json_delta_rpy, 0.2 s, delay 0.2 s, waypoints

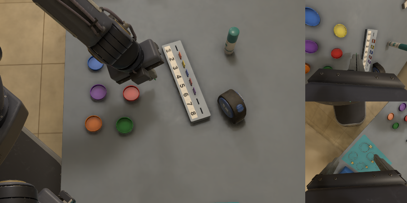R 441 60 1036, 0 0 -100, 0 100 0, 110. L 324 465 830, 19 32 -93, 49 79 37, 1. Camera 634 100 1871, -24 28 -93, 77 64 0

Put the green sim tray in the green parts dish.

{"right": {"position": {"x": 0.2, "y": 0.2, "z": 0.0}, "rotation": {"roll": 0.1, "pitch": -0.1, "yaw": 0.0}}, "left": {"position": {"x": 8.3, "y": -70.3, "z": -6.0}, "rotation": {"roll": 11.1, "pitch": -6.9, "yaw": -0.8}, "grip": 0.00}}
